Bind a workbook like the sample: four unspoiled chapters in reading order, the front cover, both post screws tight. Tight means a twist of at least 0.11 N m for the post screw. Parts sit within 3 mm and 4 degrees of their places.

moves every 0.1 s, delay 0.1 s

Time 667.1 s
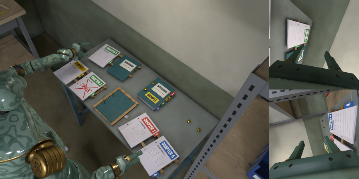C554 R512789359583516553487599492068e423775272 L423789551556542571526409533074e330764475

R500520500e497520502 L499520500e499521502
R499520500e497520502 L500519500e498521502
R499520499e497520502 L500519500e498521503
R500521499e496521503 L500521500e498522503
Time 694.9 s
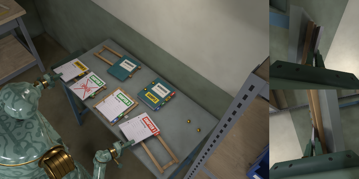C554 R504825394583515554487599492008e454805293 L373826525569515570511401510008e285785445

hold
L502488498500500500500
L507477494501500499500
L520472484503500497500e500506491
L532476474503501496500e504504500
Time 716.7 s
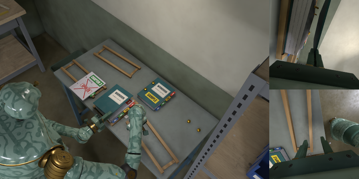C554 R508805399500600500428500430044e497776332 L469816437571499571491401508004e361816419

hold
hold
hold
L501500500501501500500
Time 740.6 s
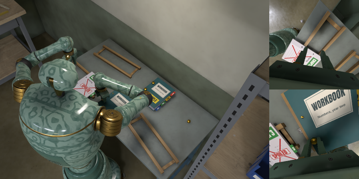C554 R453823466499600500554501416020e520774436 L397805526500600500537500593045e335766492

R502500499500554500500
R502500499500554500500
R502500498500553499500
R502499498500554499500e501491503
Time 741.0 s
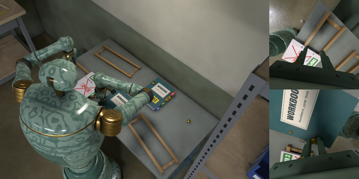C554 R453823466499600500470500405020e521770438 L397806526500600500537500593045e335766492

R502499498500553500500
R502499498500553500500
R501499497500553500500
R501499497499553500500e501491504
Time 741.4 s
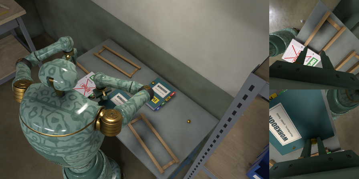C554 R454824467499600501411500454020e521766439 L397806526500600500537500593045e335766492

R501499497499554500500
R501499497499554500500
R500499497500553500500e500491502
R500499497500553500500
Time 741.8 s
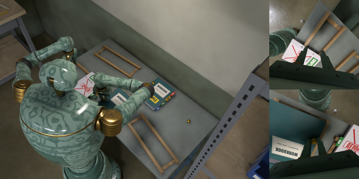C554 R454824467500600501404500529020e522761441 L397806526500600500537500593045e335766492

R500499497500551501500
R499499497500548501500e500484505
R499499498500533501500e499480506
R499499498500515500500
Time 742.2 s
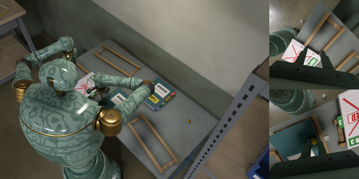C554 R454824466500600501449499586020e522756442 L397806526500600500537500593045e336766492

hold
hold
R499499498499476500513
R499499498499453500500
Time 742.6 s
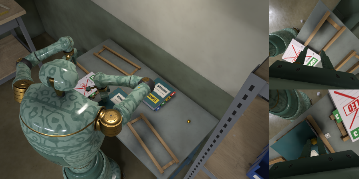C554 R454824466500600501461500592020e521753443 L397806526500600500537500593045e335766492

R499499499500442500500
R500500499500442500500
R500500500500442500500e501512496
R500500500500443500500
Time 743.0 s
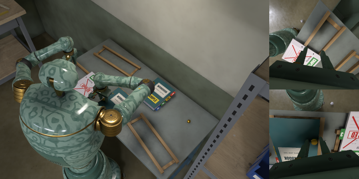C554 R454824466500600500409500542033e522756442 L397805526500600500537500593045e335766492

R500500500500443500500
R500500499500442499500e500511497
R500499499500442499500
R500499499500443500500
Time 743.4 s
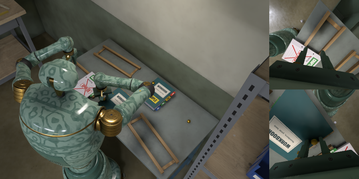C554 R454824466500600500408500460033e522761441 L397805526500600500537500593045e335766492

R500500500500443500500
R500500500500443500500e499512496
R500500500500443500500
R500500499500443500500
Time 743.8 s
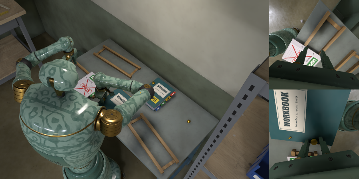C554 R454823466499600500468500405033e522765439 L397805525500600500537500593045e335766492

R500500499500442499500e498511497
R500500499500442499500
R500500500500443500500
R500499500500443500500
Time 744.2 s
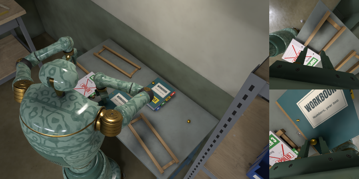C554 R454824466500600500549500413033e521769438 L397805525500600500537500593045e335766492

R500499500500443500500e497512495
R499500499500443500500
R500500499500443500500
R500500499500443500500
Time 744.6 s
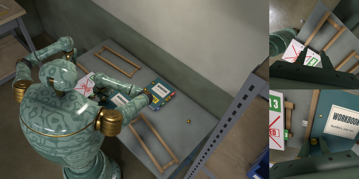C554 R454823466500600500597500477033e520774436 L397805526500600500537500593045e335766492

R500500500500442500500e497513494
R500500500500442500500
R500500499500443500500
R500500499500443500500
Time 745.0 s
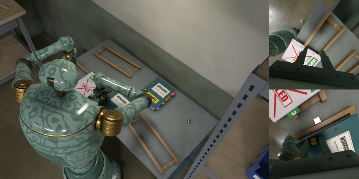C554 R454824466500600500582500557033e518778434 L397805526500600500537500593045e335766492

R500500500500443500500e495514494
R500499500500446500500
R499500499500466500500
R499500499500487500500
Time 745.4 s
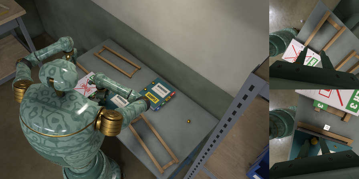C554 R454823466500600500515500599033e517783432 L397806525500600500537500593045e335766492

R500500500500498500500
hold
hold
R500499500500523500467
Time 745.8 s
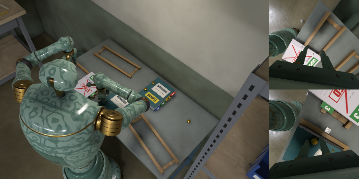C554 R454824466500600500503500600033e516784432 L397805526500600500537500593045e335766492

R500499501500547500500e504491504
R500499501500557500500
R500500500500558500500
R500499500500558500500e504489505
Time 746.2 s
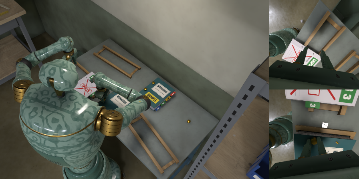C554 R454823466500600500553500585020e518781433 L397805525500600500537500593045e335766492

R500499500500557500500
R500499500501557500500
R500499500501558500500
R500499500500558500500e502490504
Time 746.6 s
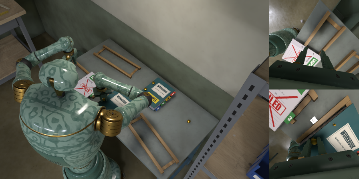C554 R454824466499600500598501518020e519776436 L397805525500600500537500593045e335766492

R501499500500557500500
R501499500500557500500
R501499500500558500500e502490504
R501499500500557500500
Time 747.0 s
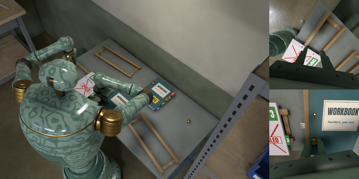C554 R454824466499600500579501439020e521771437 L397805526500600500536500593045e335766492

R501499500500557500500
R501499500500558499500
R501499499500558499500e501490504
R501499499500557500500
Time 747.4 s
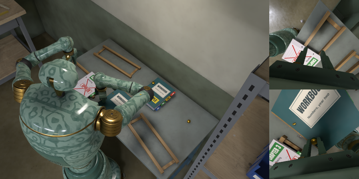C554 R454824466499600500507500400020e521767439 L397805526500600500537500593045e335766492

R501499499500557500500
R501499499500558500500
R501499499500558500500e500490503
R501499498500557500500
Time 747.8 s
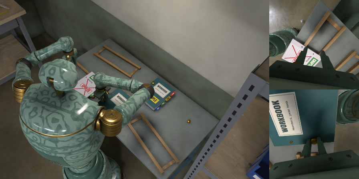C554 R454824466499600500431500428020e522762441 L397805526500600500537500593045e335766492

R501499498500558500500
R500499498500557500500e500490503
R500499498500557500500
R500499498500557500500
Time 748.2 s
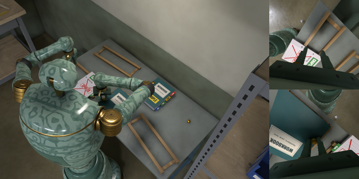C554 R454824466499600501400499503020e522758442 L397806526500600500537500593045e335766492

R500499498500557500500
R500499498500557500500e499492503
R500499498500553501500
R499499498500534501500
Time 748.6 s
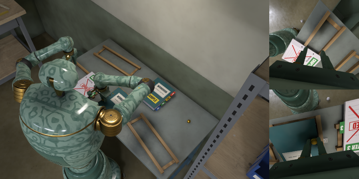C554 R454824466500600500435500576020e521754443 L397806526500600500537500593045e336766492

R499499498500514500500
hold
hold
R499499498500476500513
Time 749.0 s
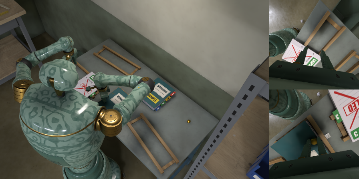C554 R454824466500600500462500592020e521753444 L397805526500600500537500593045e335766492

R499499498500453500500
R500499499500442500500e501512496
R500500500500442500500
R500500500500442500500
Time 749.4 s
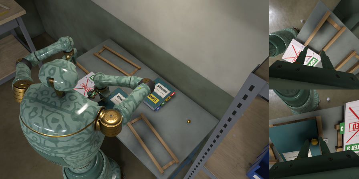C554 R454824466500600500420499560033e522755443 L397805525500600500537500593045e335766492

R500500500500443499500
R500499500500443499500e500511497
R500500500500443500500
R500500499500442500500
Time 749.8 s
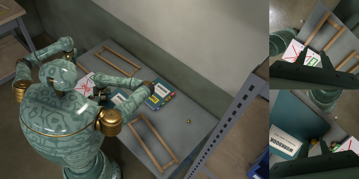C554 R454823466500600500402500481033e522759441 L397805526500600500537500593045e335766492

R500500499500442500500
R500499500500443499500e499511497
R500500500500443499500
R500500500500443500500
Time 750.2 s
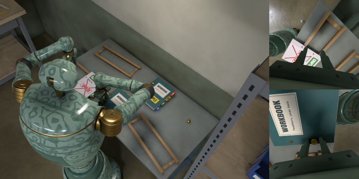C554 R454823466499600500449500414033e522764440 L397805526500600500537500593045e335766492

R500500500500442500500
R500500499500442500500e498511496
R499500499500443500500
R500500500500443500500
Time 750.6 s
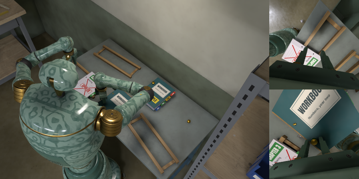C554 R454824466499600500530500404033e521768438 L397805526500600500537500593045e335766492

R500499500500443500500e498511496
R500499500500443500500
R500500499501443500500
R500500500501443500500
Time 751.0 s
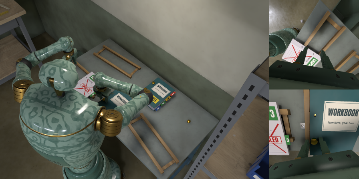C554 R454823466499600499591500458033e520772437 L397805526500600500537500593045e335766492

R500500499500443500500e496513495
R500500500500443500500
R500500499500442500500
R500500500500442500500
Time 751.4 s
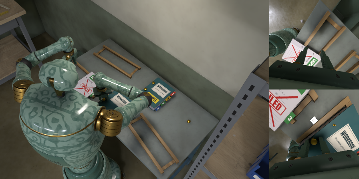C554 R454824466499600500596501529033e519777435 L397805526500600500537500593045e335766492

R500499500500442500500e494513495
R500500500500443500500
R499500499500447500500
R499500499500466500500
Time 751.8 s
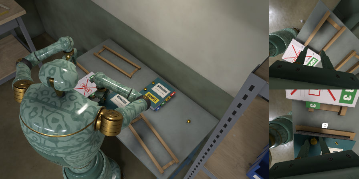C554 R454824466499600500533500594033e517782433 L397805526500600500537500593045e335766492

R500500499500487500500
hold
hold
R500499500500523500467
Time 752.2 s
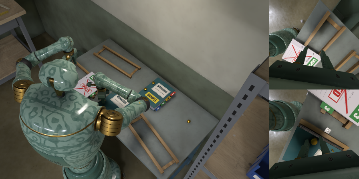C554 R454824466499600500503500600033e516783432 L397805526500600500537500593045e335766492

R499499500500546500500e503492504
R499499500501557500500
R500499500501558500500
R500499500500557500500e504489505
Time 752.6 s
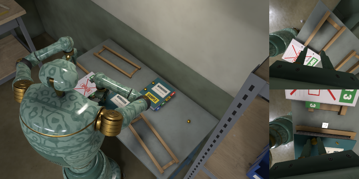C554 R454824466499600500553500585020e518781433 L397805525500600500537500593045e335766492

R500499500500558500500
R500499500500557500500
R500499500500558500500e503489504
R500499500500557500500
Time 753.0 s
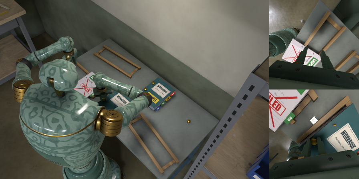C554 R454824466499600500598501517020e519776436 L397805525500600500537500593045e335766492

R500499500500558500500
R500499500500558500500
R500499500500557500500e502491504
R500499500500557500500
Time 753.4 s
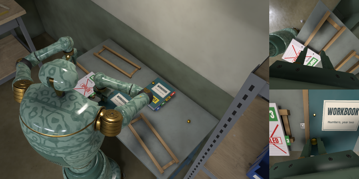C554 R454824466499600500579500438020e521771437 L397805526500600500537500593045e335766492

R500499499500558500500
R500499499500557500500e501490503
R500499499500558500500
R500499499500558500500
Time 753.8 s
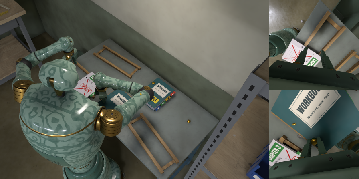C554 R454824466499600500508500400020e521767439 L397805526500600500537500593045e335766492

R500499499500557500500
R500499499500557500500e501492503
R500499499500557500500
R500499499500557500500
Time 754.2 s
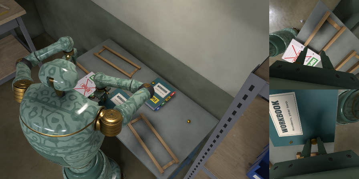C554 R454824466499600500431500428020e522763440 L397806526500600500537500593045e335766492

R500499498500557500500
R500499498500558500500e500491503
R500499498500558500500
R500499498500557500500
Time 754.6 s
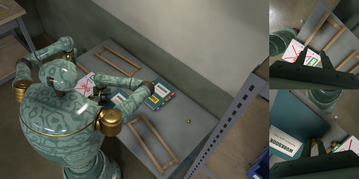C554 R454824466499600500400499503020e522758442 L397806526500600500537500593045e335766492

R500499498500557500500
R500499498500558500500e500491502
R500499498500554500500
R500499499500534500500
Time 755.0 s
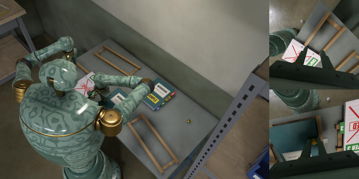C554 R454824466500600500435500576020e521754443 L397805526500600500537500593045e335766492

R499499499500513500500
hold
hold
R500499499500476500513
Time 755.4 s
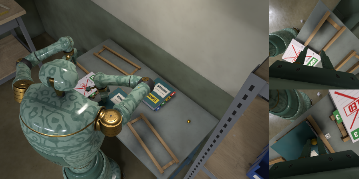C554 R454824466500600500461500592020e521753444 L397805526500600500537500593045e335766492

R500499499500453500500
R500499499500443500500e502512496
R500499499500442500500
R500500500500443500500
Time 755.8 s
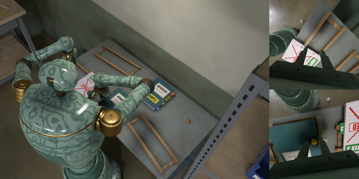C554 R454824466500600500420500559033e521755443 L397805525500600500537500593045e335766492

R500500500500443500500
R500500500500443500500e500511497
R500500500500442499500
R500500500500442499500
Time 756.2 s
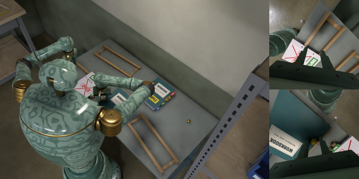C554 R454824466499600500402499481033e522759441 L397805526500600500537500593045e335766492

R500499499500443500500e499511496
R500499499500443500500
R500500499500443500500
R500500500500443500500
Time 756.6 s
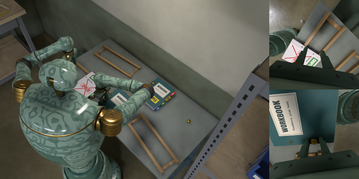C554 R454824466499600500449500414033e522764440 L397805526500600500537500593045e335766492

R500500500500443500500e498512496
R500500500500443500500
R500500500500442500500
R500500500501442500500e498511496
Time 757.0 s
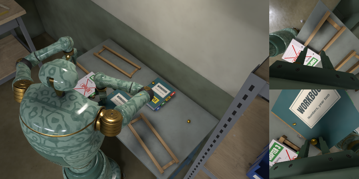C554 R454824466499600499529500404033e521768438 L397805526500600500537500593045e335766492

R500500500501442500500
R500500499500443500500
R500499499500443500500e497511496
R500499500500442500500
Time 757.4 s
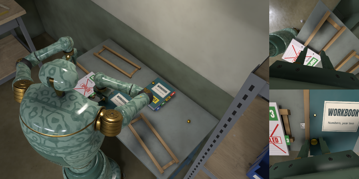C554 R454824466499600500591501458033e520772437 L397805525500600500537500593045e335766492

R500500500500443500500
R500500500500443500500e496512495
R499500499500443500500
R499500499501442500500
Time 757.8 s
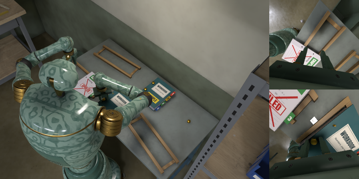C554 R454824466500600499592501539033e519777435 L397805526500600500537500593045e335766492

R500500500501443500500e496512495
R500500500500443500500
R500500499500446500500
R500499499500466500500e496508496
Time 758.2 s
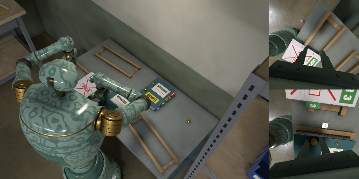C554 R454824466499600500533500594033e517782433 L397806525500600500537500593045e335766492

R500499500500487500500
hold
R500500500
R500500499500504500467
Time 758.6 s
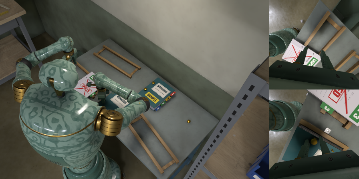C554 R454824466499600500503500600033e516784432 L397805526500600500537500593045e335766492

R500500499500523500500
R500500500500544500500
R500500500500556500500e504489505
R500500500500558500500
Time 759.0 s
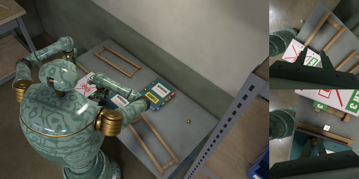C554 R454824466499600500534500594020e517782433 L397805525500600500537500593045e335766492

R500500499500558500500
R500500499500558500500e503490505
R500500499500558500500
R500500499500557500500
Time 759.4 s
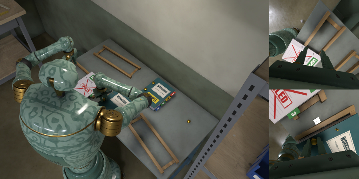C554 R454824466499600500593501537020e519777435 L397806526500600500537500593045e335766492

R500500499500557500500e502490504
R500500499500557500500
R500500499500558500500
R500500499500558500500e502491504
